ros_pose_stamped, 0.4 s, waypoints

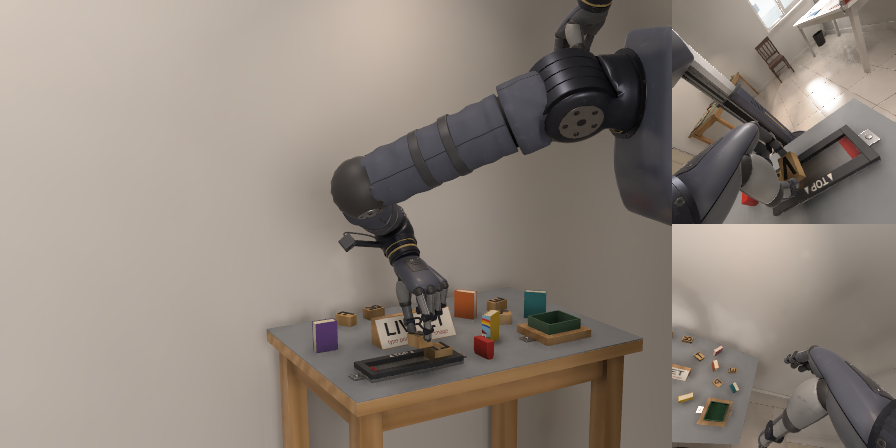R 437 58 1302, 0 0 -100, 100 0 0, 96, tips 15 -12 123, 21 106 124, 4 106 125, -13 107 122, -28 104 102. L 338 375 862, -14 -5 -99, 94 29 -15, 21, tips 15 -22 124, 15 -71 125, 7 -45 63, -10 -43 56, -22 -42 51. Camera -1010 715 1340, 97 -14 -20, -15 -99 -3
right_pose: {position: {x: 0.4374, y: 0.0582, z: 1.3023}, orientation: {x: -0.707, y: -0.707, z: 0.000, w: 0.000}}
right_gripper: {position: 0.0960}
right_thumb: {thumb_x: 0.0149, thumb_y: -0.0120, thumb_z: 0.1231}
right_index: {index_x: 0.0211, index_y: 0.1056, index_z: 0.1242}
right_middle: {middle_x: 0.0039, middle_y: 0.1063, middle_z: 0.1253}
right_ring: {ring_x: -0.0126, ring_y: 0.1067, ring_z: 0.1216}
right_little: {little_x: -0.0282, little_y: 0.1043, little_z: 0.1022}
left_pose: {position: {x: 0.3382, y: 0.3749, z: 0.8616}, orientation: {x: -0.591, y: -0.803, z: 0.060, w: 0.042}}
left_gripper: {position: 0.0212}
left_thumb: {thumb_x: 0.0153, thumb_y: -0.0217, thumb_z: 0.1242}
left_index: {index_x: 0.0145, index_y: -0.0710, index_z: 0.1255}
left_middle: {middle_x: 0.0066, middle_y: -0.0447, middle_z: 0.0629}
left_ring: {ring_x: -0.0100, ring_y: -0.0430, ring_z: 0.0559}
left_little: {little_x: -0.0220, little_y: -0.0421, little_z: 0.0508}

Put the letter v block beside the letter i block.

right_pose: {position: {x: 0.4373, y: 0.0582, z: 1.3021}, orientation: {x: -0.707, y: -0.707, z: 0.000, w: 0.000}}
left_pose: {position: {x: 0.3375, y: 0.3750, z: 0.8499}, orientation: {x: -0.592, y: -0.803, z: 0.056, w: 0.043}}
left_gripper: {position: 0.0057}
left_thumb: {thumb_x: 0.0159, thumb_y: -0.0390, thumb_z: 0.1200}
left_index: {index_x: 0.0170, index_y: -0.0531, index_z: 0.1213}
left_middle: {middle_x: 0.0066, middle_y: -0.0447, middle_z: 0.0628}
left_ring: {ring_x: -0.0101, ring_y: -0.0433, ring_z: 0.0558}
left_little: {little_x: -0.0216, little_y: -0.0421, little_z: 0.0507}
